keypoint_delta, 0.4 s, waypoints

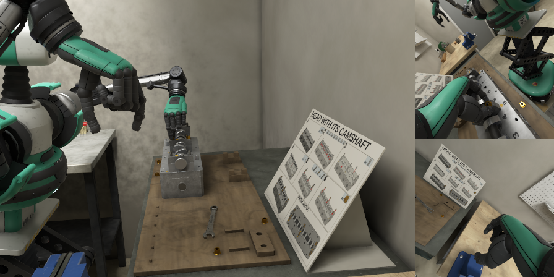R -149 126 589, 0 100 0, 100 0 7, 30, tips 15 16 125, 15 78 126, 6 44 74, -10 40 66, -22 39 59. L -138 331 1307, -1 100 -5, 9 5 99, 4, tips 15 -33 125, 16 -58 125, 7 -46 63, -10 -43 56, -22 -42 51. Base. Camera 1341, -1 26 97, 100 5 0

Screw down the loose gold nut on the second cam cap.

R498499500497501500506501501t500500500m500500500r500500500l500500500 L494499499486501498534500511t501502500i499497500m500501501r500501500l500500500 B500500500
